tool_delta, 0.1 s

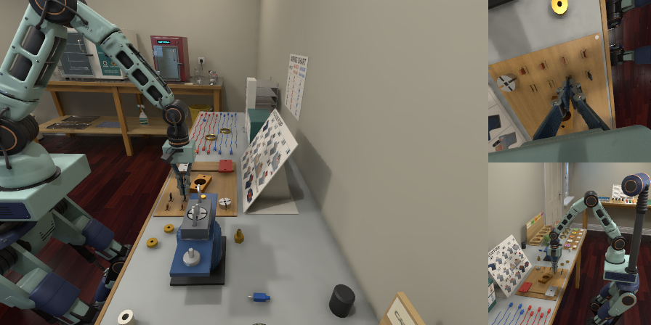R -198 470 667, 0 100 0, -100 0 -5, 3. Base. Camera 514, 2 47 88, 100 -3 0

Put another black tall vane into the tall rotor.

R500500489500500500497 B500500500
